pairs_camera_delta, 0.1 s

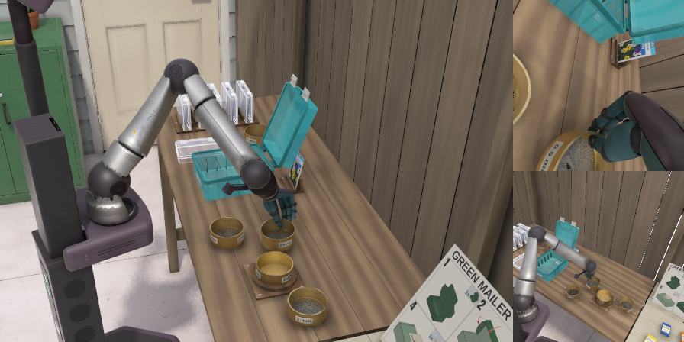R 70 149 1755, 29 89 35, 22 -42 88, 0, tips 16 40 124, 22 52 126, 4 51 124, -12 46 121, -28 49 109. Base. Camera 1117, 0 -85 -53

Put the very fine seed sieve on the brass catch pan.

position x=+0 y=-6 z=-4 rotation rx=-2.0 ry=-0.5 rz=+0.8 thumb thumb_x=+2 thumb_y=+21 thumb_z=-9 index index_x=-2 index_y=-14 index_z=-6 middle middle_x=+1 middle_y=-5 middle_z=-3 ring ring_x=+0 ring_y=-2 ring_z=-1 little little_x=+1 little_y=+0 little_z=+0
